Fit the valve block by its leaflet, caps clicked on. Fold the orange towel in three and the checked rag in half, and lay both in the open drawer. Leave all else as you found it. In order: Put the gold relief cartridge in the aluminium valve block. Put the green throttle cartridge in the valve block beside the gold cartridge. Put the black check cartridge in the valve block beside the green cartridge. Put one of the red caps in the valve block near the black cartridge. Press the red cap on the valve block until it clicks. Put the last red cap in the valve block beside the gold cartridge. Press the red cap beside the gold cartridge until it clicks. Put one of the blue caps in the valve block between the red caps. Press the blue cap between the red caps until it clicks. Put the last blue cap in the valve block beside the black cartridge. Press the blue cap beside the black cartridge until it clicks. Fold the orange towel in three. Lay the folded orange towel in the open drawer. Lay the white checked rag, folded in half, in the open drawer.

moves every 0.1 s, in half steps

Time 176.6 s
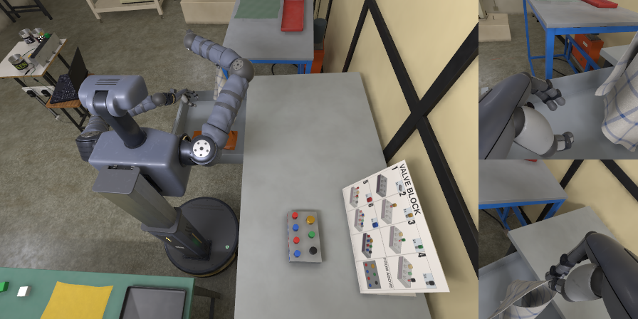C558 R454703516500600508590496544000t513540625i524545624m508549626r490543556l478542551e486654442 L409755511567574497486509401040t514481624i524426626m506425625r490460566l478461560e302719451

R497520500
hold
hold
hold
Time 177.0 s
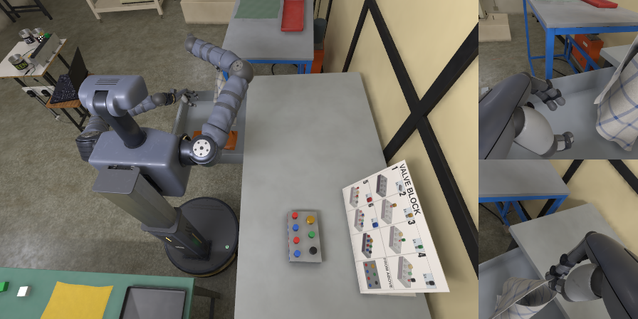C558 R454706516500600507590497544000t513540625i524545624m508549626r490543556l478542551e486656443 L409754511567574497486509401040t514481624i524426626m506425625r490460566l478461560e302719451

hold
hold
hold
hold
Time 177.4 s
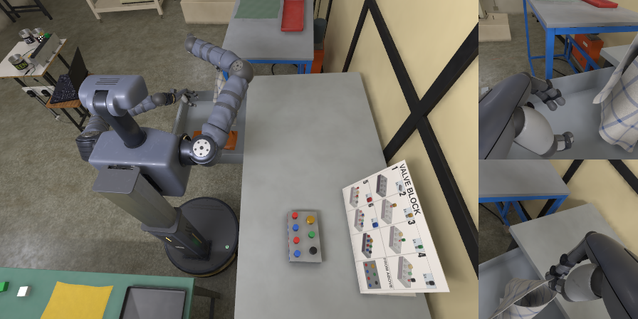C558 R454706516500600507590497544000t513540625i524545624m508549626r490543556l478542551e486656443 L409755511567574497486509401040t514481624i524426626m506425625r490460566l478461560e302719451

hold
hold
hold
hold
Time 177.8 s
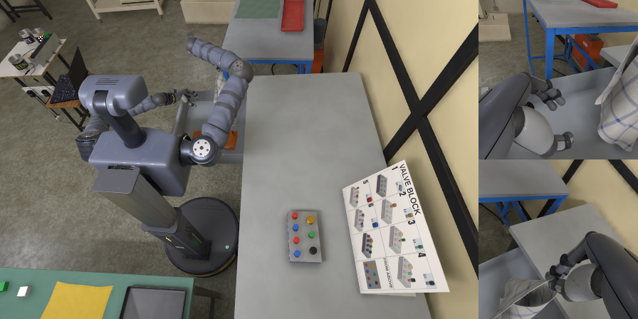C558 R454706516500600507590497544000t513540625i524545624m508549626r490543556l478542551e486656443 L409755511567574497486509401040t514481624i524426626m506425625r490460566l478461560e302719451

hold
hold
hold
hold
